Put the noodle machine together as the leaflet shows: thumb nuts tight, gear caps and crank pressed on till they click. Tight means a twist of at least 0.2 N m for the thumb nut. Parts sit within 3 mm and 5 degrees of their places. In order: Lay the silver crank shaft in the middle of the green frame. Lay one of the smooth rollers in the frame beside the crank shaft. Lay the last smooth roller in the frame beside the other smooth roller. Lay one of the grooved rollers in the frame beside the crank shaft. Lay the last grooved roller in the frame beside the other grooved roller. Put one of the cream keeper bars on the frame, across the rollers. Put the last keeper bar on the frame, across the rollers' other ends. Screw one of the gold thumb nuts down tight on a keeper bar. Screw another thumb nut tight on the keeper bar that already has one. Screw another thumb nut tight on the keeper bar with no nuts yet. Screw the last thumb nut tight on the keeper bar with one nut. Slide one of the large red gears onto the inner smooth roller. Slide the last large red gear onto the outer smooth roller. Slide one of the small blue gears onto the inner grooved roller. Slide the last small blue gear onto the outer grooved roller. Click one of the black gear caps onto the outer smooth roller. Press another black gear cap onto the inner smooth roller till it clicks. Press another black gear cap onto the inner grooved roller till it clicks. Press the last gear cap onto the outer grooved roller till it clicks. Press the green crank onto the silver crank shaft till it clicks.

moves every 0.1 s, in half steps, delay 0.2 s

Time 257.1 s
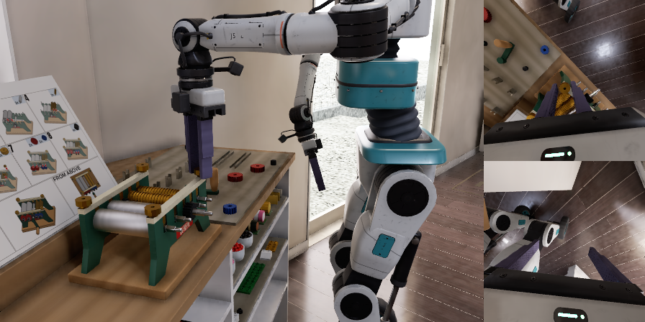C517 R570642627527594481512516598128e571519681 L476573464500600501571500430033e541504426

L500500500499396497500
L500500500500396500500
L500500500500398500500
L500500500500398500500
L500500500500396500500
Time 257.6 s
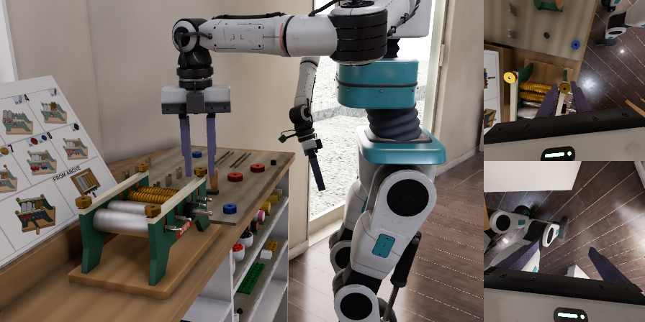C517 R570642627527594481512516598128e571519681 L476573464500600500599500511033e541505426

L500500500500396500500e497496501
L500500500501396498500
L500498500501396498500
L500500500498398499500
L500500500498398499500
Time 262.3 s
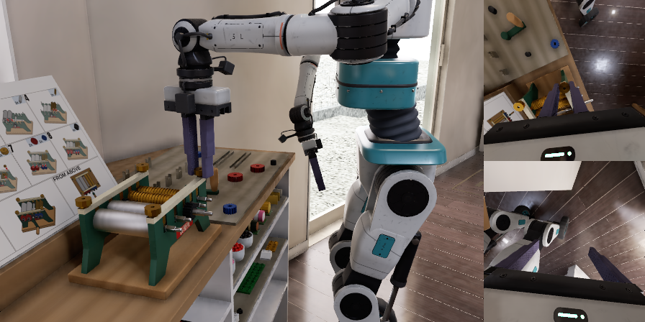C517 R570642627527594481512516598128e571519681 L476573464500600500576500435025e541504426

L499500502502604501500
L499500502502602501500
L499500502502596501510
L500500500502564501509
L500500500503520499500
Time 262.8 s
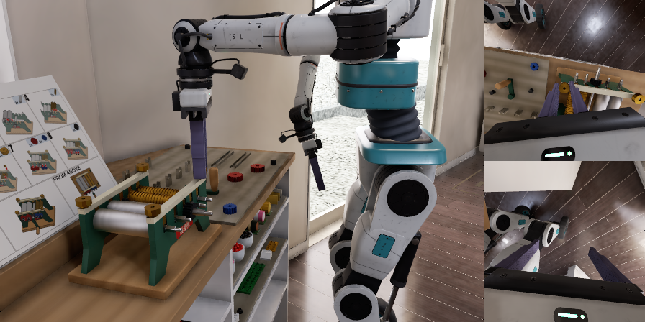C517 R570642627527594481512516598128e571519681 L476573464500600500488500401025e541504426

L500500500501464498500e501494498
L500500500500418500500
L500498500500398500500
L501500498500396500500
L500500500500398500500
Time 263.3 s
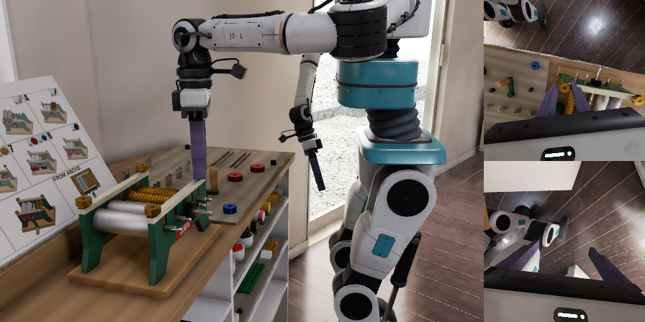C517 R570642627527594481512516598128e571519681 L476573464500600500520500402034e541504426

L500500500500398500500
L500500500498396499500
L500500500498396499500
L500500500500396500500
L500500500500396500500e501496498
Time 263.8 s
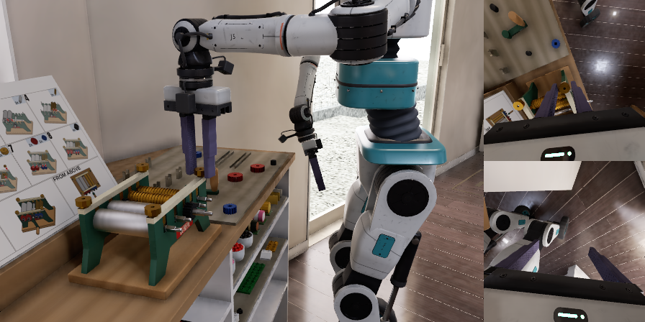C517 R570642627527594481512516598128e571519681 L476573464500600500589500454034e541504426

L500500500500398500500
L500500500500398500500
L501502498501396498500
L500500500500396500500
L500500500500398500500
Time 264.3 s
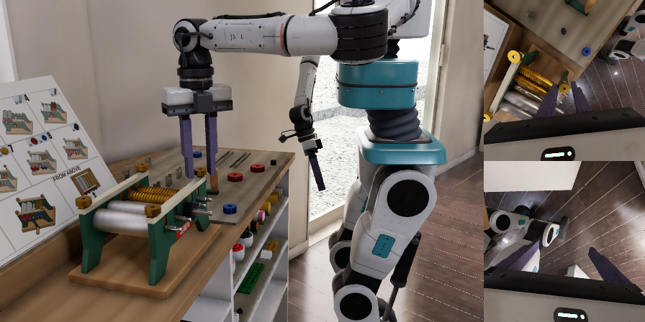C517 R570642627527594481512516598128e571519681 L476573464500600501582500557034e541505426

L500500500500398500500
L500500500501396498500
L499500502501396498500
L500500500498396499500e497496501
L500500500498398499500
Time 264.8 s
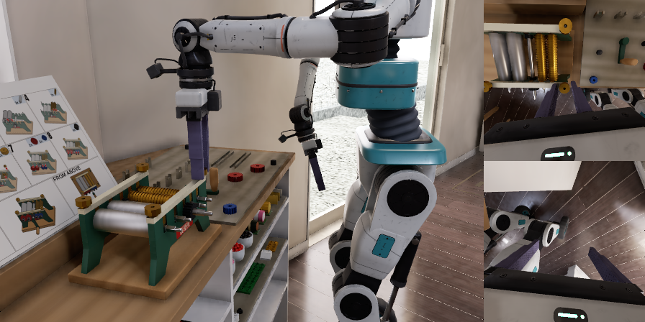C517 R570642627527594481512516598128e571519681 L476573464500600501507499600034e541505426

L500498500500398500500
L502500501500396500500
L500500500500396500500
L500500500500398500500
L500500500500398500500
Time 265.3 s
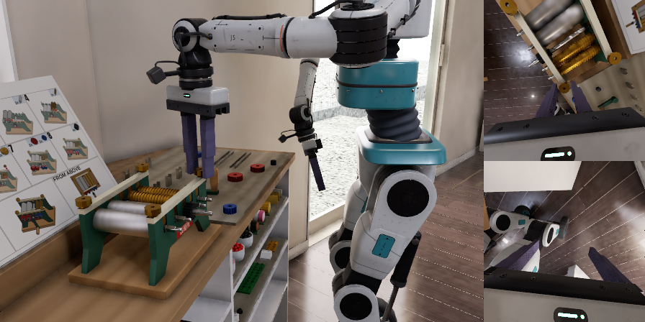C517 R570642627527594481512516598128e571519681 L476573464500600500421500561034e541506427

L500502500500396500500
L500500500500396500500
L500500500500404500480
L500500500500438500500
L500500500500472500500
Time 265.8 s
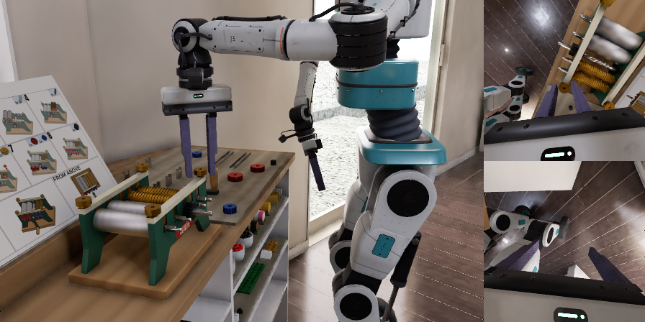C517 R570642627527594481512516598128e571519681 L476573464500600500405500468034e541507427

hold
hold
hold
hold
L500500500500544500500
L500500500500588500500e498490499
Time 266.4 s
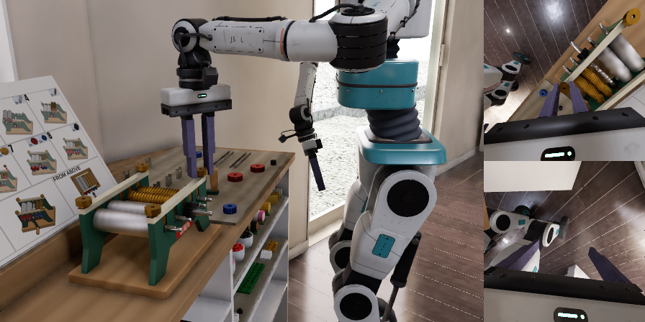C517 R570642627527594481512516598128e571519681 L476573464501600500414501449025e541507427

L500500500502602501500
L500500500502602501500
L500500500500604500500
L500500500499604502500
L500500500501604503500
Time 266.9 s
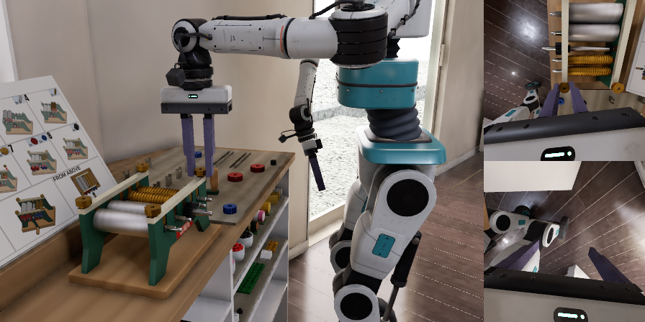C517 R570642627527594481512516598128e571519681 L476573464501600501404501528025e541506427

L500500500502604501500
L500500500500602500500
L499500502500602500500
L499500502500604500500
L499500502502604501500
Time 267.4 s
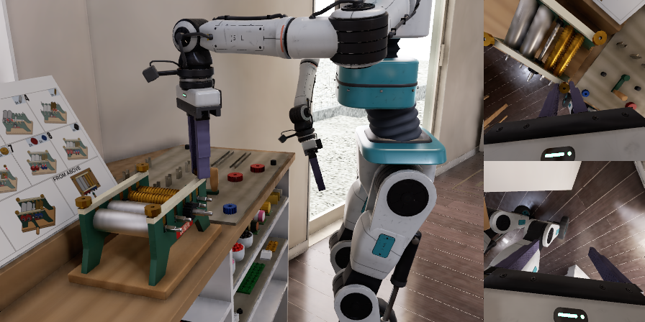C517 R570642627527594481512516598128e571519681 L476573464500600500480500598025e541506427

L499500502502604501500
L499500502500604500500e498492499
L499500502500602500500
L499500502502602501500
L499500502502604501500
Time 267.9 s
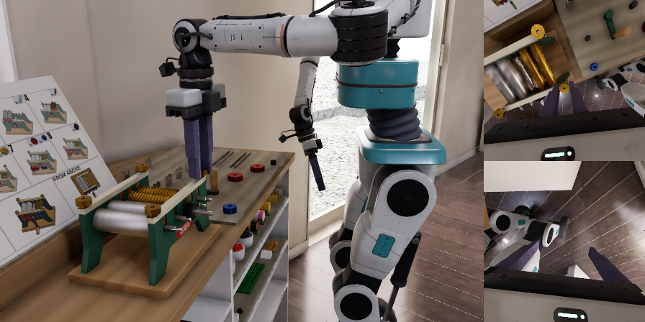C517 R570642627527594481512516598128e571519681 L476573464500600500564500577025e541505426

L499500502500604500500
L499500502500604500500
L499500502500604500500
L499500502502602501500
L499500502502602501500
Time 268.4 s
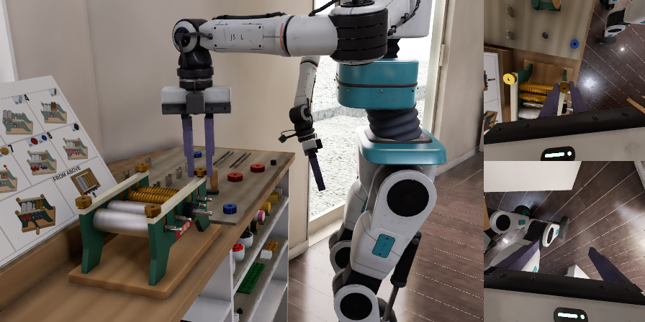C517 R570642627527594481512516598128e571519681 L476573464500600500598500479025e541504426

L499500502500604500500
L499500502500604500500
L499500502502604501500
L499500502502604501500e502488497
L500500500502604501500
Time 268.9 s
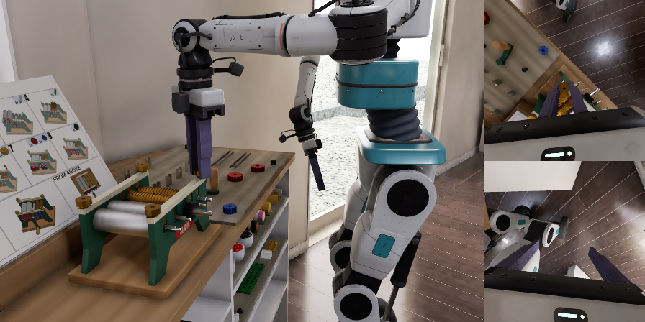C517 R570642627527594481512516598128e571519681 L476573464500600500545500411025e541504426

L500500500502596501510
L500500500500562500509
L500500500501520498500
L500500500501464498500
L500500500500418500500
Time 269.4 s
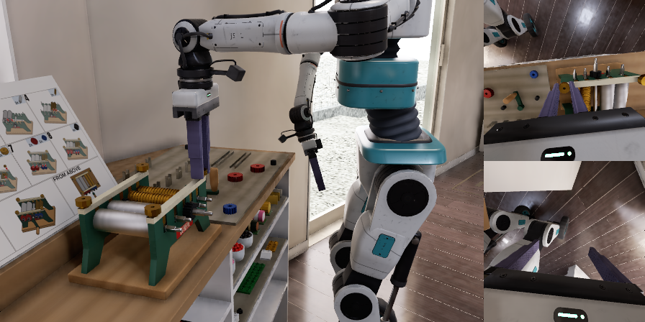C517 R570642627527594481512516598128e571519681 L476573464500600500470500405033e541503426

L500500500500400500500
L500500500500396500500
L500500500498396499500
L500500500498398499500
L501500498500396500500
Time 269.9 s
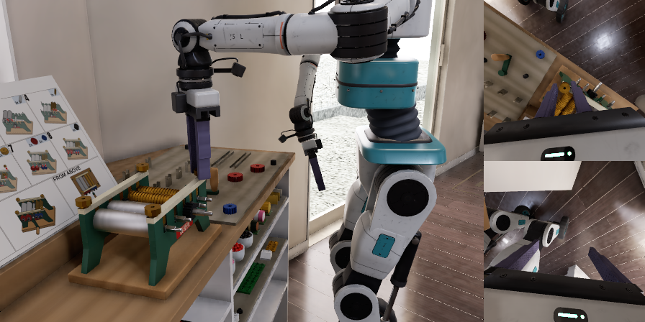C517 R570642627527594481512516598128e571519681 L476573464500600500556500417034e541504426

L501500498500396500500
L500500500500398500500
L499500502498398499500
L500500500498396499500e497496501
L500500500500396500500
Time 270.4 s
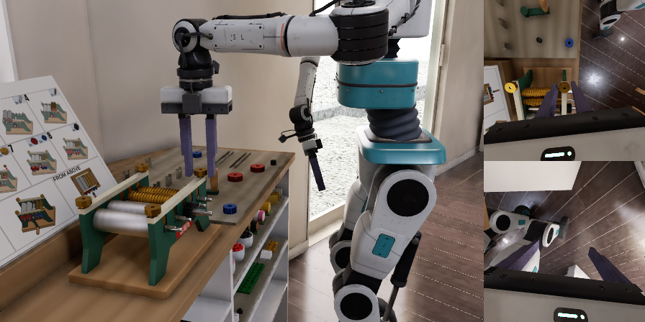C517 R570642627527594481512516598128e571519681 L476573464500600500600500501034e541505426

L500500500500396500500
L500500500500396500500
L500500500500398500500
L502500501501398498500
L500500500501396498500
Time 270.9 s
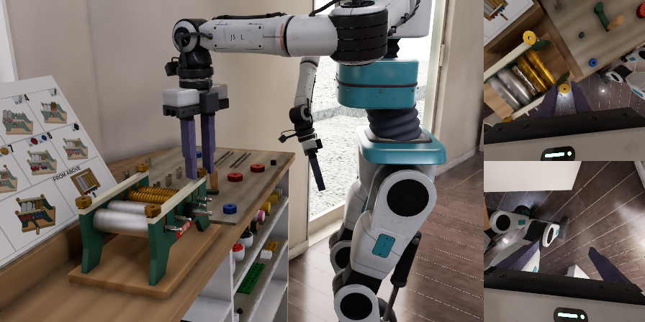C517 R570642627527594481512516598128e571519681 L476573464500600500561500579034e541505426

L500500500500396500500
L500500500500398500500
L500500500500398500500
L500500500500396500500
L500500500501396498500e497496501
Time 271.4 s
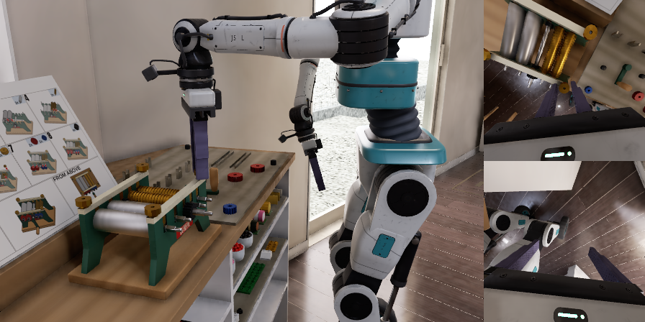C517 R570642627527594481512516598128e571519681 L476573464500600500459500591034e541506426

L500500500501398498500
L500500500500398500500
L502500501498396499500
L500500500498396499500
L500500500500396500500
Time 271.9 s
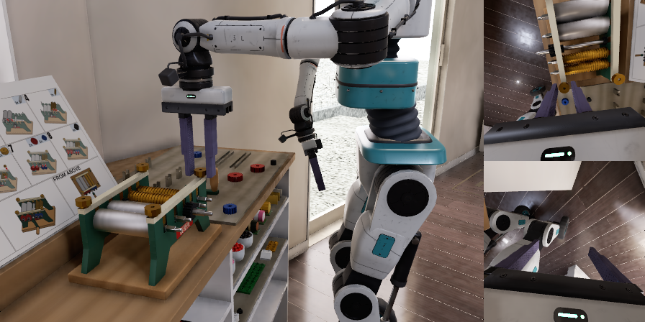C517 R570642627527594481512516598128e571519681 L476573464500600500401500516034e541506427

L500500500500404500466
L500500500500438500500
L500500500500474500500
L498500499500492500500
L500500500
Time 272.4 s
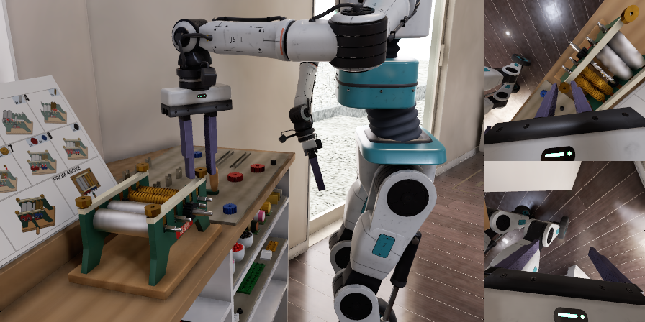C517 R570642627527594481512516598128e571519681 L476573464500600500414501449025e541507427

hold
hold
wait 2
L500500500500544500500
L500500500502590501500
L500500500502604501500
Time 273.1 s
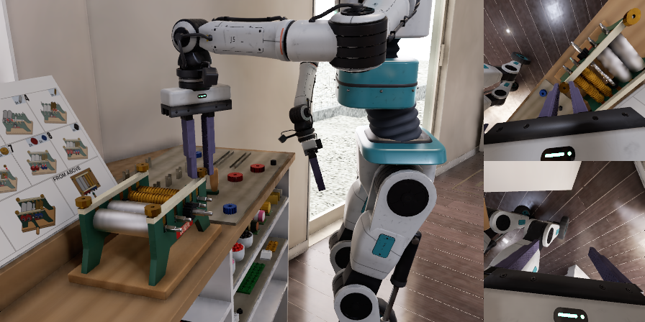C517 R570642627527594481512516598128e571519681 L476573464501600500412501453025e541507427

L500500500500604500500e498490499
L500500500499606502500
L500500500500606500500
L500500500500606500500
L500500500500606500500
